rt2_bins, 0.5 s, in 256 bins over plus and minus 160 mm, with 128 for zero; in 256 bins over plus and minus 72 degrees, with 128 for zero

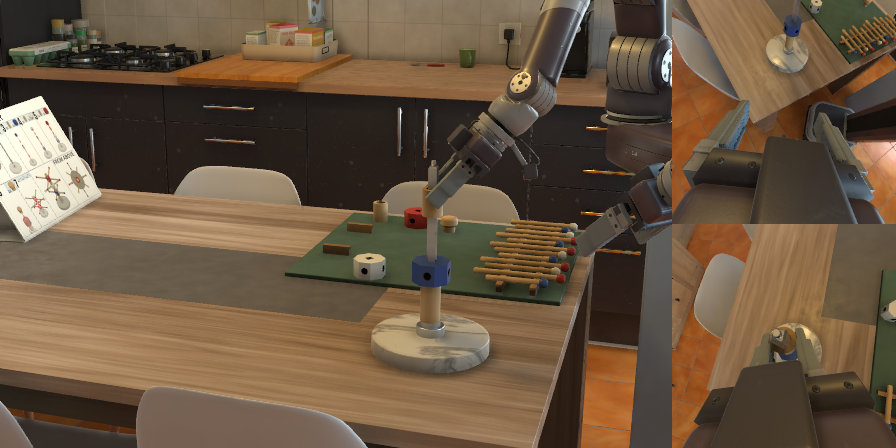R 549 -124 1013, 61 -29 -74, -42 -91 0, 33. L 516 260 1041, 8 -74 -67, -100 -10 -1, 94. Base. Camera 1432 1229 1445, -44 -85 -29, -89 46 -1

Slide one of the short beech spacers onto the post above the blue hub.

0 128 128 76 128 128 128 254 128 128 128 128 128 128 0 128 128 128
